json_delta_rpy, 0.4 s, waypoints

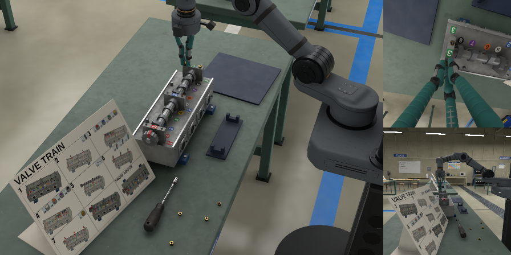R 669 -156 172, 0 0 -100, -83 56 0, 8. Base. Camera 58 1404 1320, 27 -70 -66, -93 -36 1

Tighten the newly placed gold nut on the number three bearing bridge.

{"arm": {"position": {"x": -0.9, "y": -0.4, "z": 1.0}, "rotation": {"roll": -0.1, "pitch": 0.2, "yaw": -52.7}, "grip": 0.00}}
